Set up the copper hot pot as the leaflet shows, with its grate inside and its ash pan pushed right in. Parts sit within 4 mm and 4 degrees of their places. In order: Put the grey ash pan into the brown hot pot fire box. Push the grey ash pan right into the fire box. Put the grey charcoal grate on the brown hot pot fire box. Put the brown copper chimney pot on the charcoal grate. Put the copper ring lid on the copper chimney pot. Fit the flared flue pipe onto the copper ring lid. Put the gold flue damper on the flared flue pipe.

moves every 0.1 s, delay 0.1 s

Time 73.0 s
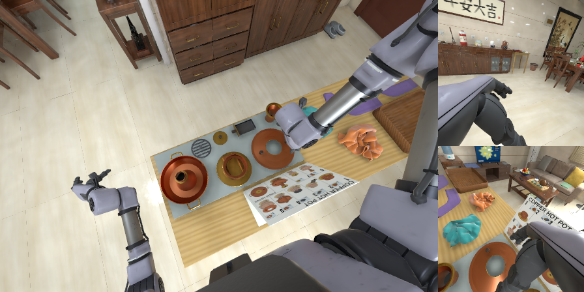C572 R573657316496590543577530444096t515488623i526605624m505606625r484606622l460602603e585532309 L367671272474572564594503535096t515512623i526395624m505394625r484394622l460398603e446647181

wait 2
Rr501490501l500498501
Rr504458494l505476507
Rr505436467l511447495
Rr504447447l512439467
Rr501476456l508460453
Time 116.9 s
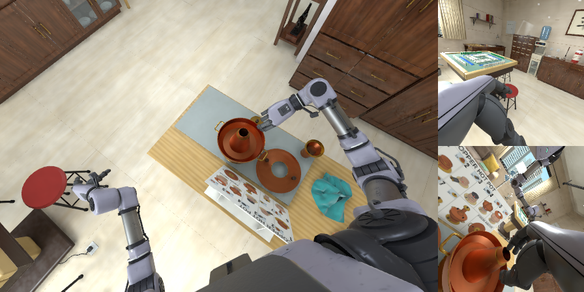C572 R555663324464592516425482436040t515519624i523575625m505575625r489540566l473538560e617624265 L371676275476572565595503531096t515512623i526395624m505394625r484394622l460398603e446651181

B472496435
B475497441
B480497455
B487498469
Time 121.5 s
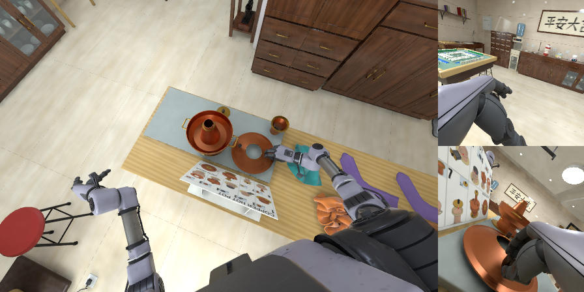C572 R569727313453587518419450531020t515528625i522563626m505564626r489540566l473538560e611637248 L366676278474572564594503535096t515512623i526395624m505394625r484394622l460398603e445652187

Rt501512496i500495498m500496497r500500499l500500498
Rt502525492i499491496m500491496r500500497
R500499500t503531489i499487495m500488495l500500497
R500495501m500487495r500500497
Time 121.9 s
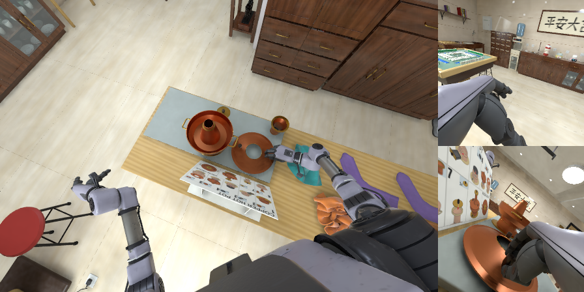C572 R569727313453587518419450532017t515530624i522561625m505562625r489540564l473538558e611637248 L366676278474572564594503535096t515512623i526395624m505394625r484394622l460398603e445652187

R501490500i499486495m500486494r500500497l500500498
R505482497500498500500t504526490l500500498
R510474494500496501500m500485493r500500497l500500498
R517465491500493501500
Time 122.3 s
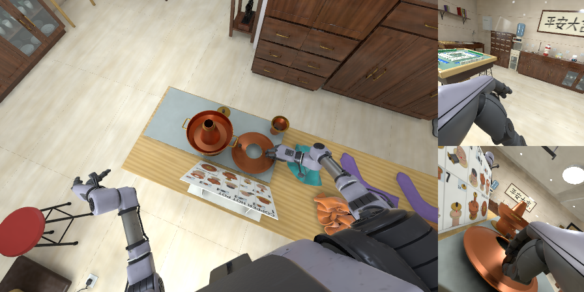C572 R570722312454587517418451530016t514531624i522562626m505563626r489540561l473538556e618632245 L366676278474572564594503535096t515512623i526395624m505394625r484394622l460398603e445652187

R520458491500491501500i499485494r500501497l500500498
R520454498500489501500
R518451506501488502500
R512452517501488502500r500501498l500501498
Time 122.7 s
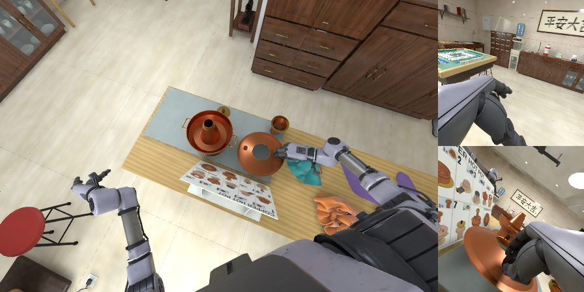C572 R578704310452587510415451519016t515531624i522561625m505563626r488541558l473538554e632615250 L366676278474572564594503535096t515512623i526395624m505394625r484394622l460398603e445652187

R506453524500489501500
R498455531500491501500
R491459534500495502500
R482465534500499502500r500501499l500501499
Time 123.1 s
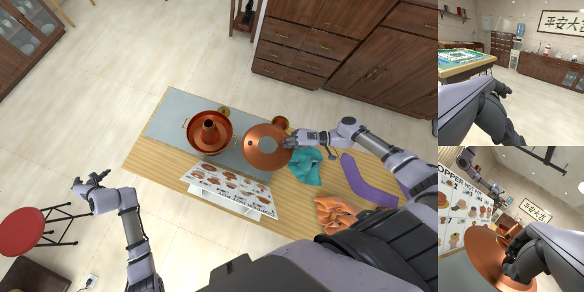C572 R579685320451587503413451506016t515531624i522561625m505563626r488542556l473538552e636604261 L366676278474572564594503535096t515512623i526395624m505394625r484394622l460398603e445652187

R476468535500502501500
R472472535500504501500
R470474535500505501500
R467475534501506501500
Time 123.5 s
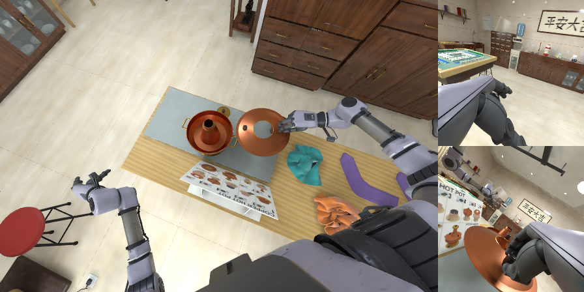C572 R569672335451587504413451509016t515531624i522562625m505563626r488543555l472539551e633606266 L366676278474572564594503535096t515512623i526395624m505394625r484394622l460398603e445652187

R464476530501506501500
R458479523501507502500
R452483516501507502500
R449488505501507501500
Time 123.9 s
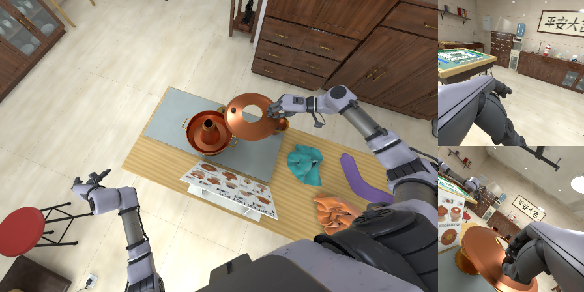C572 R552663346452587509414451517016t515531624i522562625m505563626r488543555l472539551e625616268 L366676278474572564594503535096t515512623i526395624m505394625r484394622l460398603e445652187

R448492495501506501500
R448497487501506501500
R448500482501505501500t503525491m500484492l500501500
R451502479500505501500
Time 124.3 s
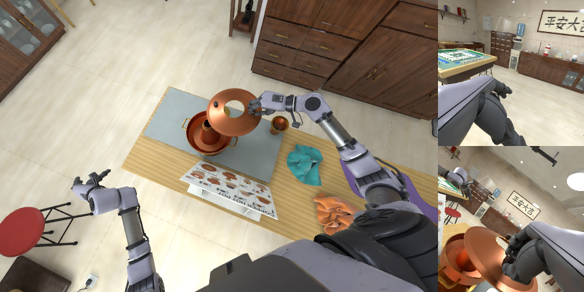C571 R534657342453587514416451525016t515531624i522562625m505563626r488543555l472539551e612631259 L368673279475572564594503533096t515512623i526395624m505394625r484394622l460398603e446649187

R452502479500505502500
R456503481501505502500
R463506485501504501500
R474515489
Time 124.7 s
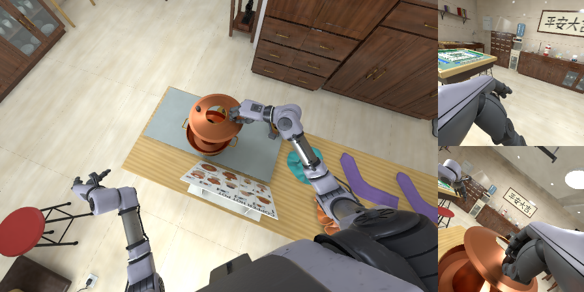C572 R513662337453587516418450529016t515531624i522561625m505563626r488543555l472540551e591646253 L366676278474572564594503535096t515512623i526395624m505394625r484394622l460398603e445652187

R483524493500501500500
R493532496500501501500
R498535499
R501533500
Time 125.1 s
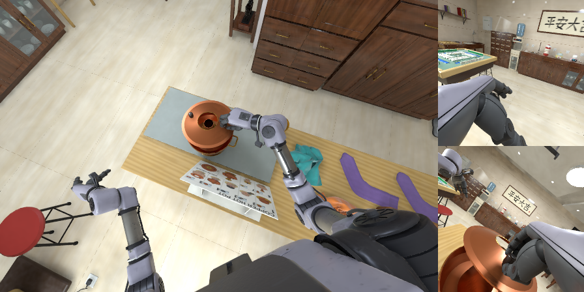C572 R505671333454587517419451531016t515531624i522561625m505563626r488543555l472540551e577651245 L366676278474572564594503535096t515512623i526395624m505394625r484394622l460398603e445652187

R501528501
R500521500
R500513500
R500505500
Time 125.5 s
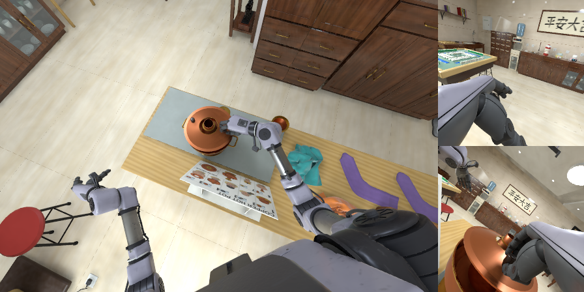C572 R505685333454587517419451532016t515531624i522561625m505563626r488543555l472540551e576652244 L366676278474572564594503535096t515512623i526395624m505394625r484394622l460398603e445652187

hold
hold
R500499500501500501500
hold
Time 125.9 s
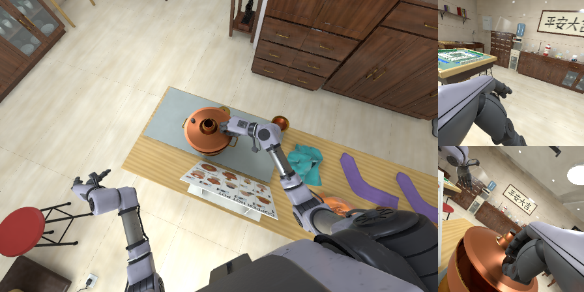C572 R505686333454587517419451531016t515531624i522561625m505563626r488543555l472540551e576652244 L366676278474572564594503535096t515512623i526395624m505394625r484394622l460398603e445652187

R501500499
R501501498501499500500
R501504499
R501507500
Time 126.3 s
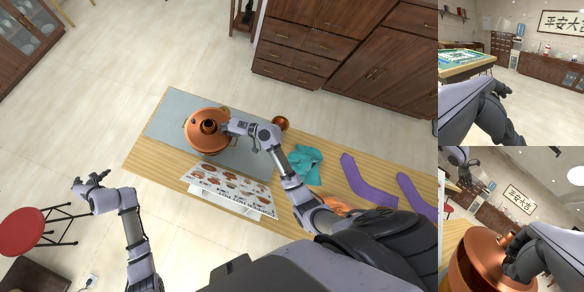C572 R506686333454587518418451530016t515531624i522561625m505563626r488543555l472540551e576652244 L366676278474572564594503535096t515512623i526395624m505394625r484394622l460398603e445652187

R501508500
R500506500501500502500t503525491m500483491
R499505500
R499504501
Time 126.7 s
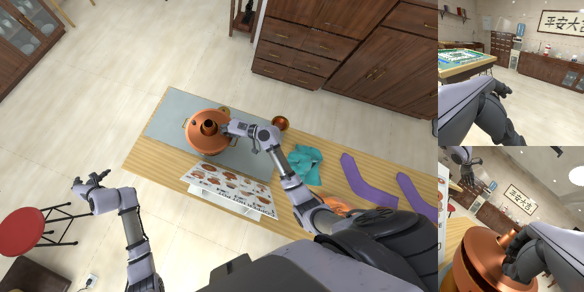C572 R506690332453587518419450530016t515531624i522561625m505563626r488543555l472540551e576652244 L366676278474572564594503535096t515512623i526395624m505394625r484394622l460398603e445652187

R500505501501500503500
R501507500t502519494i499489496m500487494
R502508499501500503500t501507498i500496499m500496498
R502506499502501503500t500499500i500501500m500501500
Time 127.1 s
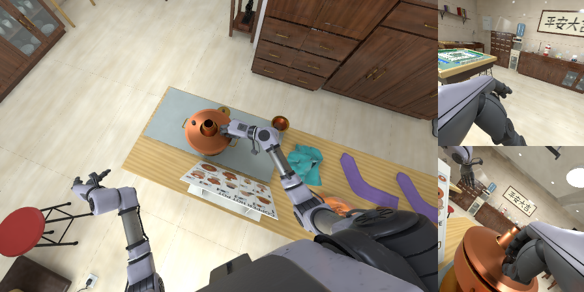C572 R506692333452586518420448530016t515531624i522561625m505563625r488543555l472540551e577652244 L366676278474572564594503535096t515512623i526395624m505394625r484394622l460398603e445652187

hold
R501501500i500501500m500501500
R501501500500500501500t500499500
Rt500497500i500502500m500502500
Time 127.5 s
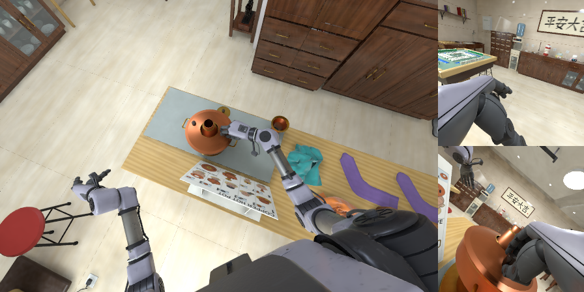C572 R506694333450584520421446530021t515529624i522564626m505565626r488543555l472540551e578651244 L366676278474572564594503535096t515512623i526395624m505394625r484394622l460398603e445652187

Rt500493500i501507499m500506499r500499503l500499502
R500500500t500490500i501512499m500510499r500499505l500499504
Rr500499506l500499504
Rt500492500i500505500m500504500r500499505l500499505
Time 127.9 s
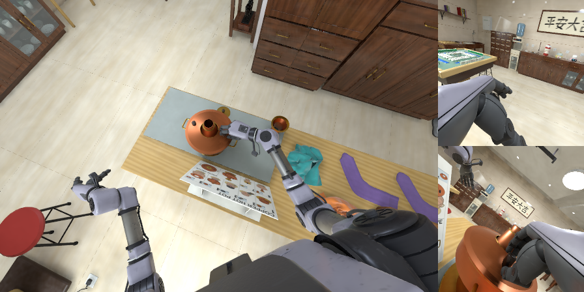C571 R510691332449584521422445531034t515523624i523572625m505573625r488542559l472539554e580648242 L368673279475572564594503533096t515512623i526395624m505394625r484394622l460398603e446649186

R500500499r500499505l500499504
R500493499t500494501m500499500r500499504l500499504
R500485500t501493501i500501500m500502500r500499503l500499502
R503474503498501501500t500494500i500505500m500505500
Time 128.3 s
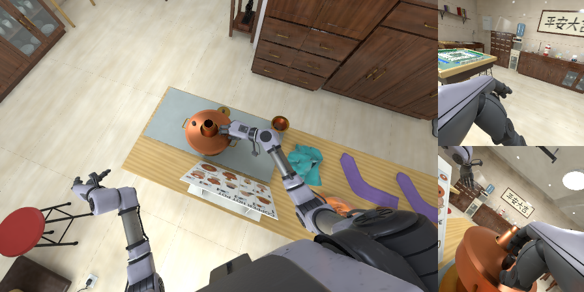C571 R510690331450584521422445531042t515517624i523575625m505575625r489541564l473538558e580648241 L368673279475572564594503533096t515512623i526395624m505394625r484394622l460398603e446649186

R507466505496503503500t500494500i501509500m500509500
R515466510493506505500t500492500i501511500m500510500
R523471515489509507500t500491500i501511500m500511500
R530477520487511508500t500489500i501511500m500511500
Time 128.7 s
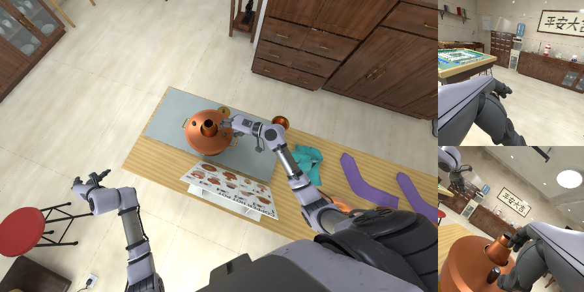C572 R511679335446583517426444539061t515509624i524585625m505585625r489540566l473538559e588649246 L366676278474572564594503535096t515512623i526395624m505394625r484394622l460398603e445652187

R533483522487511508500m500508500
R535491523487511508500
R537498525487511509500
R538503525488511509500
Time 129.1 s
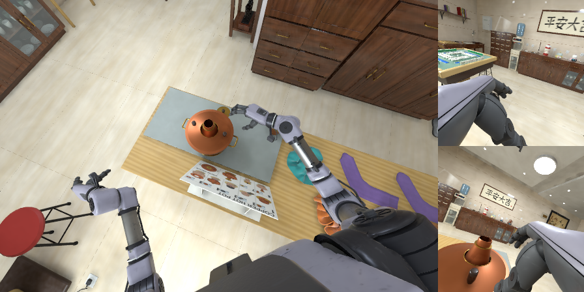C571 R528669343439579511442447561080t515499624i525594625m505594625r489540566l473538559e606637251 L368673279475572565594503533096t515512623i526395624m505394625r484394622l460398603e446649186

R539506525488511508500
R538507525488511507500
R536507524489510507500
R528506518493506504500
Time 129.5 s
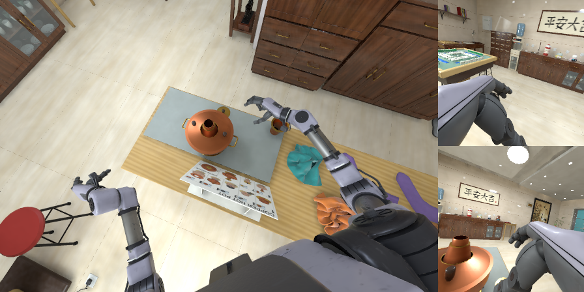C572 R540675355431572507458453578080t515499624i525594625m505594625r489540566l473538559e612633261 L366676278474572564594503535096t515512623i526395624m505394625r484394622l460398603e445652187

R518505511497503502500
R508502505
R503501502
hold
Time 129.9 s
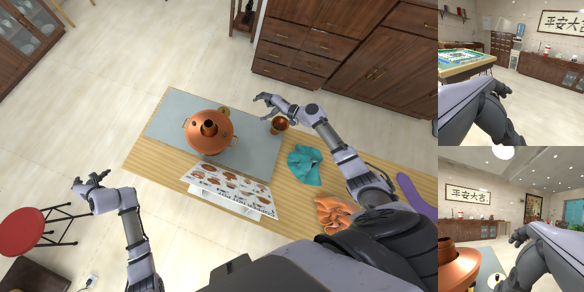C571 R551673358429570507464455582080t515499624i525594625m505594625r489540566l473538559e615628260 L368673279475572564594503533096t515512623i526395624m505394625r484394622l460398603e446649186

hold
hold
hold
R500502500 L500502500
R500508500e500508500 L500508500e500508500
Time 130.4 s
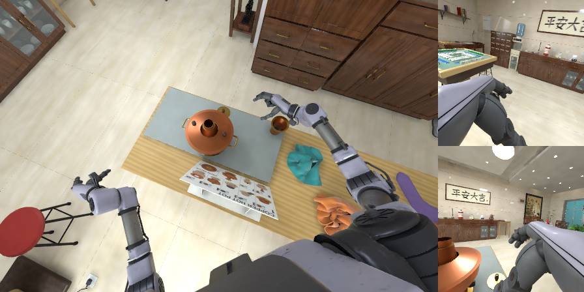C572 R547676360429570506463456582080t515499624i525594625m505594625r489540566l473538559e613631263 L366677278474572564594503535096t515512623i526395624m505394625r484394622l460398603e445652187

R500516500e500517500 L500516500e500517500
R500524499e499523500 L500524500e500523500
R500527500e497524500 L500527500e501522500
R500526500e497523500 L500526500e501521500
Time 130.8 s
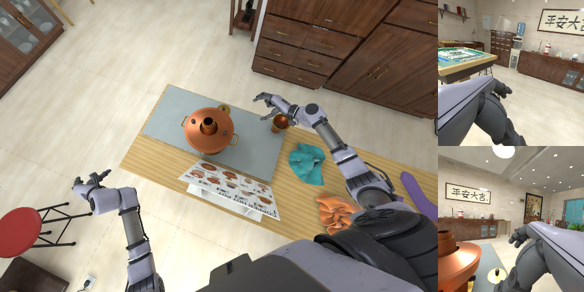C572 R550678354429570507463456582080t515499624i525594625m505594625r489540566l473538559e615631257 L369678273474572564594503534096t515512623i526395624m505394625r484394622l460398603e447651181

R500520500e500521500 L500520500e500520500
R500520500e501521500 L500520500e500521500
R500520500e500521500 L500520500e500521500
R500518500e501520500 L500518500e500521500
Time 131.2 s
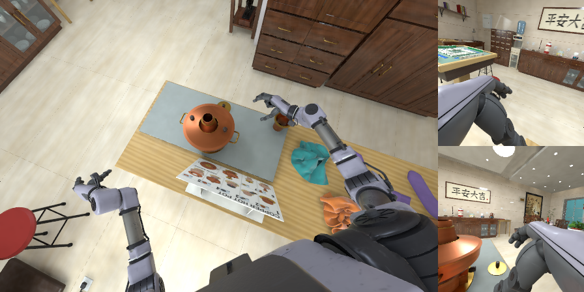C572 R549679355429570507463456582080t515499624i525594625m505594625r489540566l473538559e613633259 L367680274474572564594503534096t515512623i526395624m505394625r484394622l460398603e446653183

R500511500e504515500 L500511500e499518500
hold
hold
hold
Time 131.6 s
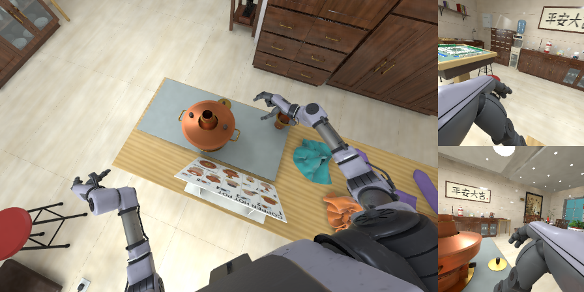C571 R555675358429570507463455582080t515499624i525594625m505594625r489540566l473538559e620631261 L373676277474572564594503534096t515512623i526395624m505394625r484394622l460398603e452652185

hold
hold
R507500500
R515499500498501500500
R528498500495504502500
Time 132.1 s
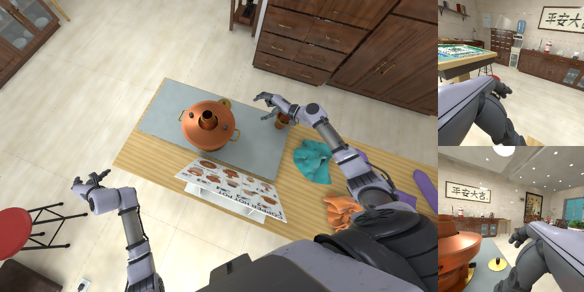C571 R557676357429570507463456582080t515499624i525594625m505594625r489540566l473538559e622629261 L373676277474572564594503534096t515512623i526395624m505394625r484394622l460398603e452652185

R539498500492507505500
R547499500490508506500
R550499499489509507500
R550501498488510507500
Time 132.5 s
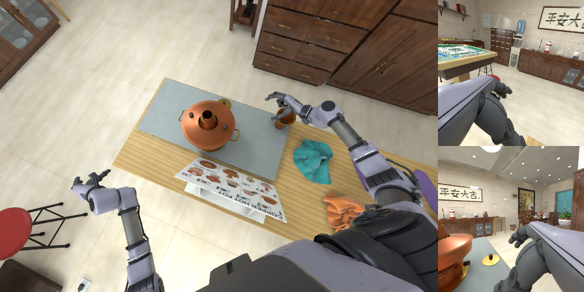C571 R573675357425566505475464590080t515499624i525594625m505594625r489540566l473538559e633618262 L373676277475572564594503534096t515512623i526395624m505394625r484394622l460398603e452652185

R551503496487511508500
R550507495487510508500
R548511494488510507500
R543519493488510507500
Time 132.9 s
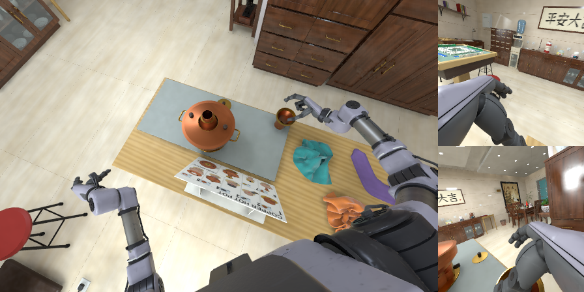C572 R588676350419559506493480598080t515499624i525594625m505594625r489540566l473538559e631610256 L367675271475572564594503534096t515512623i526395624m505394625r484394622l460398603e445651180

R539529492488510507500
R528537493489509507500
R516538496491508505500
R507532497494505503500
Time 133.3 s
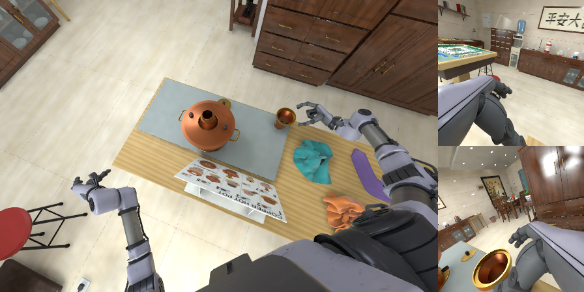C571 R609689353415551508508496600080t515499624i525594625m505594625r489540566l473538559e631619264 L373676277474572564594503534096t515512623i526395624m505394625r484394622l460398603e452652185

R502520499497502501500
R501509500
hold
R500501500
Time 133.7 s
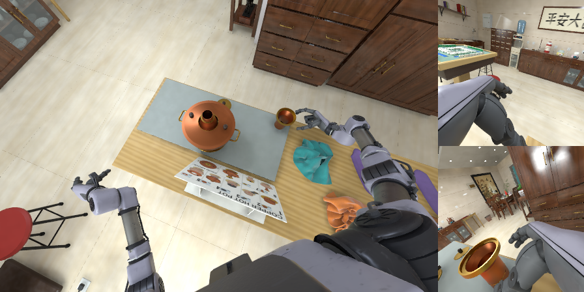C571 R610696352414550509511500599080t515499624i525594625m505594625r489540566l473538559e627622267 L373676277474572564594503534096t515512623i526395624m505394625r484394622l460398603e452652185

hold
hold
R496502501
R491505501
R484508502
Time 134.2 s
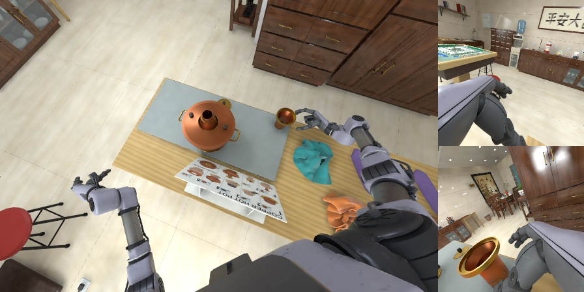C572 R603696347414550509511500599080t515499624i525594625m505594625r489540566l473538559e619622261 L367675271475572564594503534096t515512623i526395624m505394625r484394622l460398603e445651180

R481510503
R479512503
R478512503
R478512503
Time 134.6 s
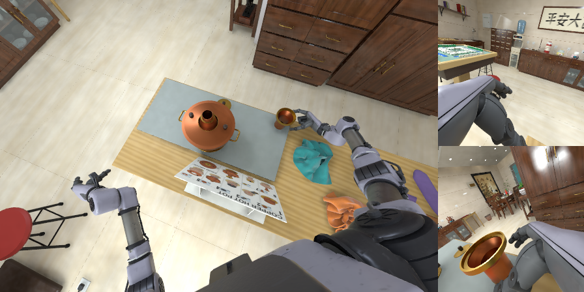C572 R595700348414550509511500599080t515499624i525594625m505594625r489540566l473538559e615626261 L367675271475572564594503534096t515512623i526395624m505394625r484394622l460398603e445651180

R480511504t500502500i500497500m500498500
R483509503t500505500i499493500m500495500
R488506502t500509500i499490500m500491500
R494503501t500511500i499489500m500490500
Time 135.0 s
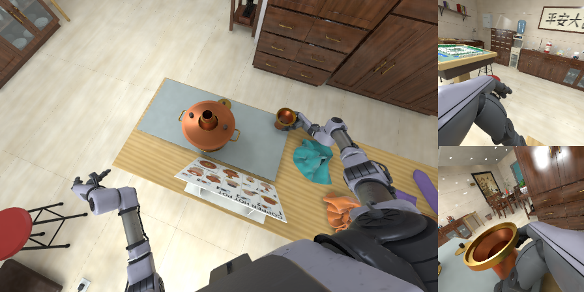C571 R594705355414550509511500599076t515501624i525591625m505592625r489540566l473538559e618630268 L373676277474572564594503534096t515512623i526395624m505394625r484394622l460398603e452652185

Rt500512500i499489500m500489500
Rt500511500i499489500m500489500
Rt500499500i499489500m500489500
Rt500505500i500498500m500498499
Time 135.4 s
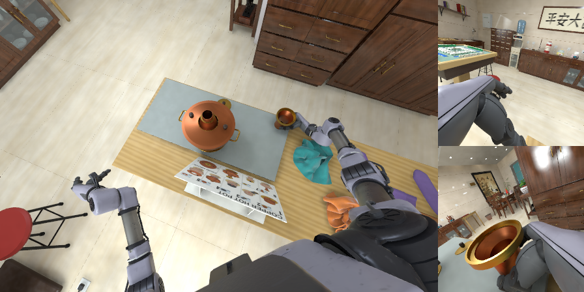C571 R592706355414550509511500599054t515511624i523579625m505581626r489540566l473538559e617630268 L373676277474572564594503534096t515512623i526395624m505394625r484394622l460398603e452652185

R500501499t501518498i500494499m500495498r500500498l500500498
Rt502532495i499492498m500492497r500500497
Rt502532494i499488498m500489497l500500497
R501499501t502532494i499485498m500486497r500500497
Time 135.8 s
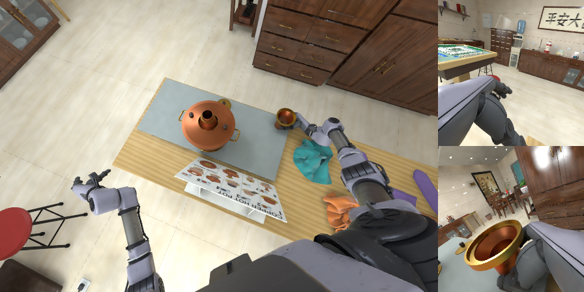C571 R592706355414550509511500599052t515512624i523578625m505579625r489540564l473538557e617630268 L373676276474572564594503534096t515512623i526395624m505394625r484394622l460398603e452652185

R501495501t502531494m500485497r500500497l500500498
R500490501i499485497l500500498
R492480500500499501500t504530494m500484496r500500497l500500498
R482472499500497501500
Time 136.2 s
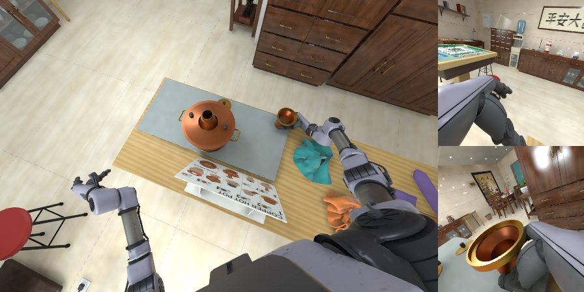C571 R592704355414550509511500599051t513513624i523578626m505580626r489540561l473538555e619630266 L373676277474572564594503534096t515512623i526395624m505394625r484394622l460398603e452652185

R472466498500493501500r500501497l500501498
R465462498500489502500
R463460498500488502500
R463461498500488502500m500485496r500501499l500501498
